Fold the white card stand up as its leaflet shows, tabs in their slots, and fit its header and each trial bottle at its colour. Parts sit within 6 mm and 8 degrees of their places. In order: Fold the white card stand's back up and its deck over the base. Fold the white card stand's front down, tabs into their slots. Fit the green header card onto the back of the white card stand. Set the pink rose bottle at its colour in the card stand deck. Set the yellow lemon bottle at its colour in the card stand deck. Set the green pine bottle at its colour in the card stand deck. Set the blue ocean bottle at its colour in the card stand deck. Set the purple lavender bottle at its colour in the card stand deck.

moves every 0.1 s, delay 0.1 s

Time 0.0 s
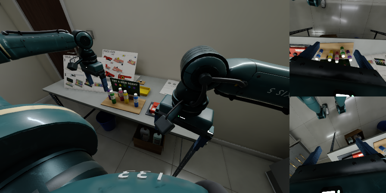C538 R524570289500600501415500552110e595527267 L439570357500600500415500552110e392515299 E532539

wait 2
L500501501501501500500
L499501503503503501500
L499502505504504501500e498504499
L500502506506506502500e497507500
L500502508508508502500e497507499
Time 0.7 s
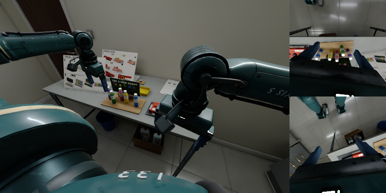C538 R524570289500600501415499552110e595527267 L439571359498600504417497556110e392516299 E532539

L501501511510510503500e497508499
L502501513511511504500e496512500
L504500515513513504500e496512500
L506498517515515505500e496512500
L510494518518517506500e497514501
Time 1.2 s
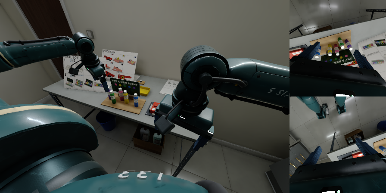C538 R524570289500600501415499552110e596527267 L440572365495597525431479569110e390521299 E532539

L515490519520519506500e497515501
L519486520521521507500e498514502
L524481520523522508500e500516505
L530474520526523509500e501517507
L537465520530526509500e502516507
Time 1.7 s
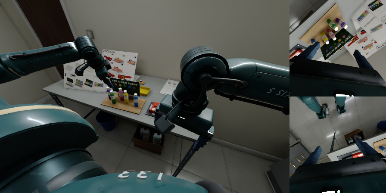C538 R524570289500600501415500552110e596527267 L450564376499579561464443574110e389529300 E532539

L544456520533527509500e503514509
L549447520537529508500e505513511
L554439518540531509500e506512512
L556435511542531511500
L555437501543530513500
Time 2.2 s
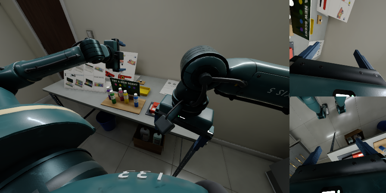C538 R524570289500600501415500552110e596527267 L475537386531530590508405529110e391537305 E532539

L554440489545528515500
Re500500499 L554444477547527518500e510503513
L554451465548526520500e511500513
Re500499499 L552460454550524521500e511498513
L550474447551523522500e512498513
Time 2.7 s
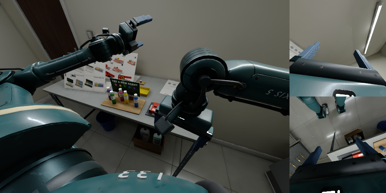C538 R524571290500600501415499552110e596528267 L505509375573479565531426441110e396541313 E532539

Re500499499 L548485440554523523500e513495514
L543500438554522524500
L535515441553520524500
L527527447552519524500e512491510
L521539454551519525500e513487510
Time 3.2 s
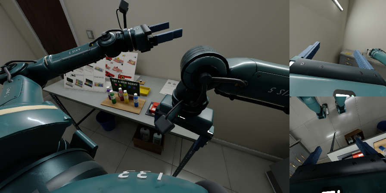C538 R524570289500600501415500552110e596526267 L527507345598483507510520403110e403538320 E532539

L513545464550519525500e512486509
L504550475547519526500e511483507
L496552487544518526500e511484506
L489551497542517526500e510485505
L482548507539516527500e509482503
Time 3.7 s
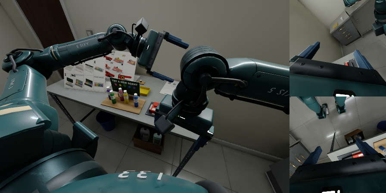C538 R524570289500600501415500552110e596526267 L530532331591538480458580457110e409530324 E532539

L476542515536514527500e507482501
L473535521532512526500e506483500
L470528525529511526500e507484500
L469520527526509525500e508484500
L469513527523508524500e507486500
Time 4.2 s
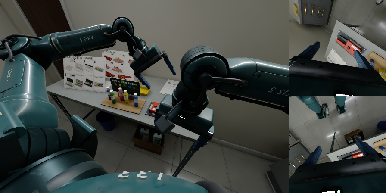C538 R524570289500600501415500552110e596526267 L516551340557582499419556517110e413521325 E532539

L469507526519506522500e504486498
L471503523516504519500e502488497
L474500521514503517500e503490498
L478498517511502515500e502491498
L482497514509502512500
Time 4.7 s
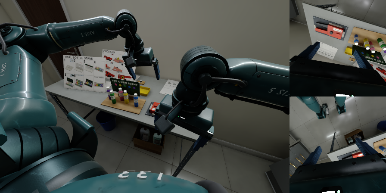C538 R524570289500600501415500552110e596526267 L501554353525594523408515537110e415515324 E532539

L486497510507501510500
L490498507504500507500
L495499504502500503500
L498499501
hold
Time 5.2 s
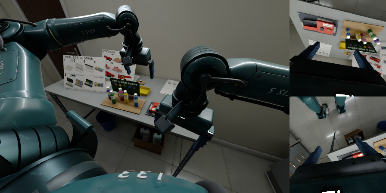C538 R524570289500600501415500552110e596526267 L495553357513594531408500539110e415513323 E532539

L500500500500500500500
hold
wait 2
R500503500e500506501 L500503500e500501499
R500511500e500513501 L500510500e500509499
R500519500e500519500 L500519500e500518500
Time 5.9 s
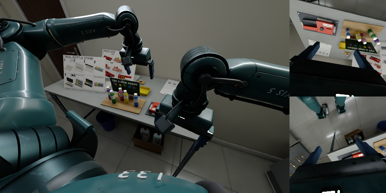C538 R524570290500600501415500552110e596527267 L495553357513594531408500539110e415513323 E532539

R500524500e500523500 L500525500e500522501
R500525500e500523500 L500525500e500522501
R500523500e500521500 L500522500e500521500
R500518500e500519500 L500518500e501520500
R500510500e499514500 L500511500e501515499
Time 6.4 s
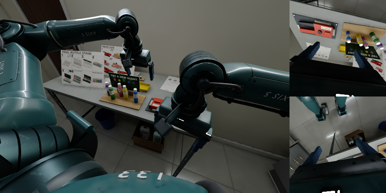C538 R524572290500600501415499552110e596527267 L495554357513594531408500539110e415512323 E532539

hold
hold
R500500500
hold
hold
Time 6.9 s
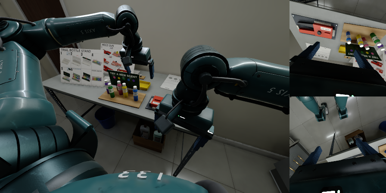C538 R524570289500600501415500552110e595527267 L495553357514594532408500539110e415512323 E532539

B503501498
B511506491
B523512482
B535518473
B546523466
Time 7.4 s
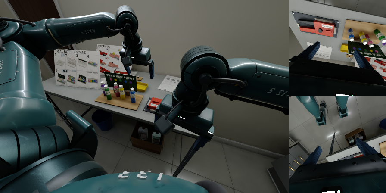C538 R524570290500600501415499552110e596527268 L495552357514594532408500539110e415513324 E532539

B553526460
B556527457
B558528456
B556527458
B551524462
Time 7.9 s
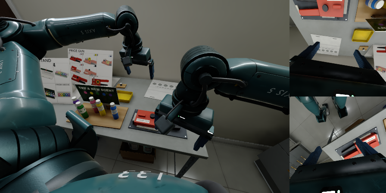C538 R524570289500600501415499552110e595527265 L495553357513594531408500539110e414512318 E532539

B543521466
B533516474
B521511483
B510505492
hold
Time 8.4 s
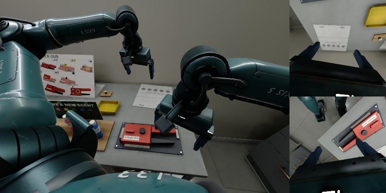C539 R524570289500600500415500552110e595527267 L495553357513594531408500539110e415512322 E532539

hold
hold
hold
hold
hold
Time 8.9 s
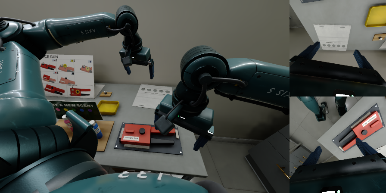C538 R524570289500600501415500552110e596527267 L495553357514594531408500539110e415512323 E532539

R503509519504497498474
R506518539508494497500
R507522548509493496500
R507521548509493496500
R507521548510493496500
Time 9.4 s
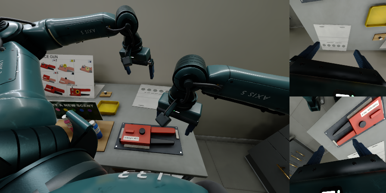C538 R525577305503599511411498546087e594529269 L495553357513594531408500539110e415512323 E532539

R507521549510492496500
R507521548510492496500
R507521548510493496500
R507521548511493496500
R507520549511493496500
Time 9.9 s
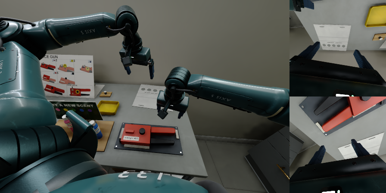C538 R528588330507596528406498533084e588534273 L495553357513594532408500539110e415512323 E532539

R506520548510492496500
R506520548510492496500
R507520548510493496500
R506519545510493496500
R503512529
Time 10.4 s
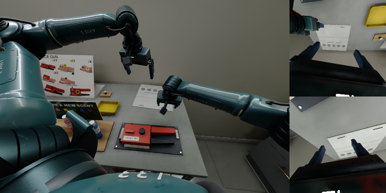C538 R531598355509589545402499520084e580541276 L495553357513594531408500539110e415512323 E532539

R501504511503498499500
hold
hold
R497512506
R494523512
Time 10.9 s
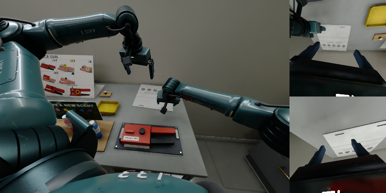C538 R531600360509586549402500517084e577543277 L495553357514594531408500539110e415512323 E532539

R494526511
R497521507500501500500
R499516503
R500512500
R504506495500499500500
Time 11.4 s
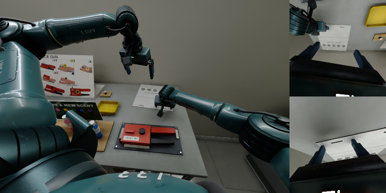C538 R529611364509587549402500518084e570550279 L495553357513594531408500539110e415512323 E532539

R508506489500498499500
R513506483499496499500
R516506479498496499500 L502502502499499500460
R518506476498496499500 L509513512496496501460
R518506476498495499500 L516525522493492502460
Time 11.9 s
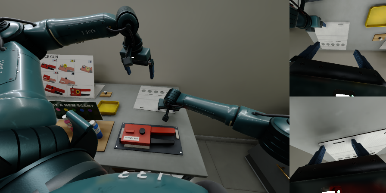C538 R534611358506586551401499513084e580549276 L496553358513594531407501538105e416512324 E532539

R518506475497495499500 L521532528491490502460
R518506475498495499500 L521531528491490502460
R518506476498496499500 L520531527492490502460
R517506477497496499500 L519533526492490502463
R514506480497496499500 L516535524492491501500e532509512
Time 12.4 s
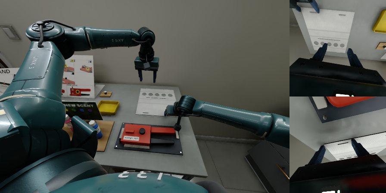C538 R542611347501586552400499505084e595547269 L506569372505598517402501521060e432513332 E532539

R510504485499497499500 L512537522492491501500
R507504489505499498500 L508538519494492501500
R504505493511499498500 L505541517494492502500
R502506495514499498500 L503543516494493501500
R502507495513500498500 L501541514495494501500
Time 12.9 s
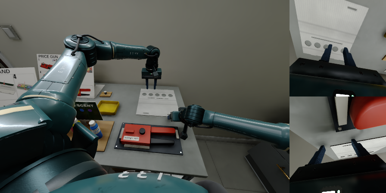C538 R546611343500580560400499501084e602547264 L510588381501600505400501506036e448521338 E532539

R502507495507500498500 L500526508497496501500
L501509503
R502508496498499498500
hold
hold
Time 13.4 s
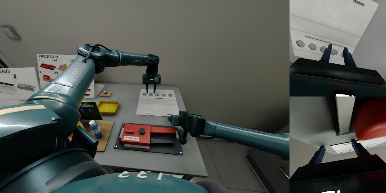C538 R546611343500570571400498501084e605551261 L511599385500600500400500500036e453528340 E532539

R502501496 L495507513500502500500
R502494496 L490515526500504500500
R501486496 L488520531500504500500
R500480496 L490519528500504500500
R500479493 L493519520
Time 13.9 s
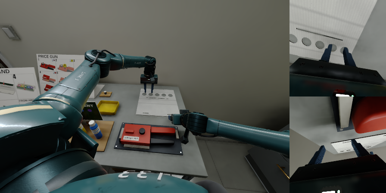C538 R546608341501572570400500501084e605549261 L507604393500600500400500504036e456533340 E532539

R499479493 L497519512501502500500
R499486495 L499516506
L500512502
L500510501
L500509500
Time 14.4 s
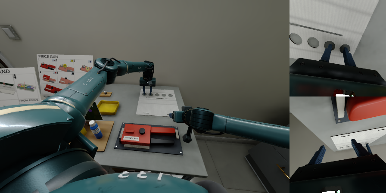C538 R546601338501572570400500501084e607544260 L505613400500600500400500508036e462540341 E532539

hold
hold
hold
L500504500499500500475
hold
hold
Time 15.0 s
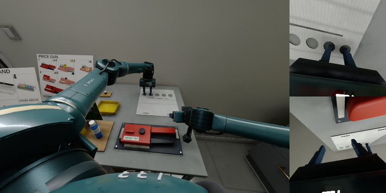C538 R546601338501572570400500501084e607544260 L505614400499600500400499508036e463541341 E532539

L501504499500500499500
hold
hold
hold
hold
L505501493500499500500
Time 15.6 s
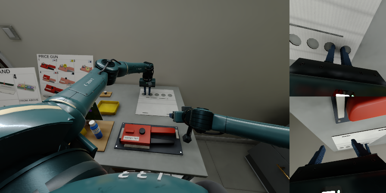C538 R546601338501572570400500501084e607544260 L505614400500600500400500507020e462541341 E532539

L508499487500498500500
L510499481500497500500
R501501501 L511499478499496500500e492488499
R503509506 L511500479500496500500
R505519510 L509502484500497500500
